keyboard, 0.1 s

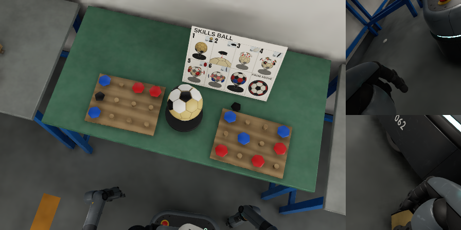R 388 2310 61, 1 100 0, -92 1 -40, 10, tips 17 34 123, 25 60 124, 6 60 124, -13 40 66. L -332 2080 203, -1 100 0, -93 -1 -37, 40, tips 17 -7 124, 27 -84 125, 6 -44 75, -13 -40 66. Base. Camera 2334, 0 95 33, 100 0 0

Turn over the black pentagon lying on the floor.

R> d1 x6 ring 0 0 -1
